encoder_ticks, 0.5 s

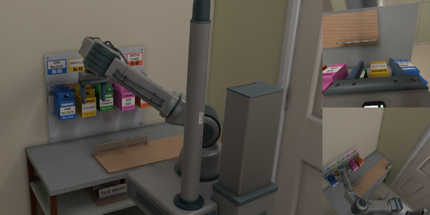R joints -53 58 -77 85 57 81 159, 618 113 241, 1 0 -100, 9 100 0, 75. Torso joints 533. Base. Camera -881 835 818, 76 -54 -34, -57 -82 3
1450,2711,1174,3016,2698,2969,3854,75,533,0,0,2048

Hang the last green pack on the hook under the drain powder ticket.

1449,2641,1129,3232,2649,2917,3672,75,533,0,0,2048
